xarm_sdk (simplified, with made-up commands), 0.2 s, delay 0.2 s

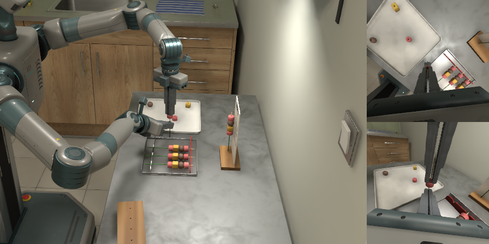R 638 -26 60, 54 71 -44, 80 -60 0, 2. L 639 -26 123, 0 0 -100, 80 -60 1, 7. Base. Camera 695 -1573 1005, 0 86 -51, 100 2 3
right.set_servo_cartesian([638.3, -26.3, 59.9, -179.9, -63.8, 52.7])
right.set_gripper_position(11)
left.set_servo_cartesian([638.6, -26.2, 122.6, 179.7, 0.0, 53.3])
left.set_gripper_position(44)
base.move(0.0, 0.0, 0.0)

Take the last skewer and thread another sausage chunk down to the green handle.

right.set_servo_cartesian([638.4, -25.8, 59.1, -180.1, -63.9, 53.1])
right.set_gripper_position(0)
left.set_servo_cartesian([639.4, -24.9, 90.4, 180.0, 0.0, 53.3])
left.set_gripper_position(55)
base.move(0.0, 0.1, 0.0)
